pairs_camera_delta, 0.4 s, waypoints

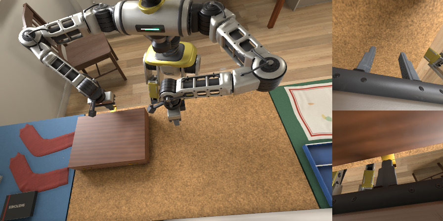R -281 -15 873, 15 37 92, -98 14 11, 0. L 44 29 748, 16 47 87, -7 -87 48, 51. Base. Camera 793, -16 -47 -87

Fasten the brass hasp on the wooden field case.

R: position x=+2 y=+6 z=+16 rotation rx=-4.4 ry=+0.7 rz=+0.6 | base forward=+0 left=+0 turn_left=+0.0
